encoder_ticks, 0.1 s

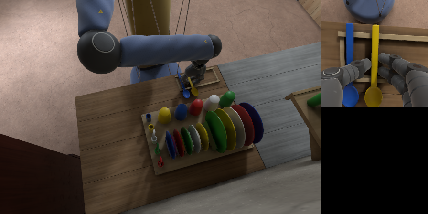R joints 78 16 -112 109 -69 -13 96, 520 43 24, -11 1 -99, 7 100 0, 12, tips 0 -18 177, 15 16 178, -15 18 178. Torso joints 854. Base. Camera 983 -315 927, -37 14 -92, 33 94 1
2933,2231,774,3292,1266,1899,3138,12,0,-18,177,15,16,178,-15,18,178,854,0,0,2048

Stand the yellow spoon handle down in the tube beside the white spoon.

2933,2231,774,3291,1266,1899,3137,0,0,-13,177,15,10,178,-15,13,178,854,0,0,2048
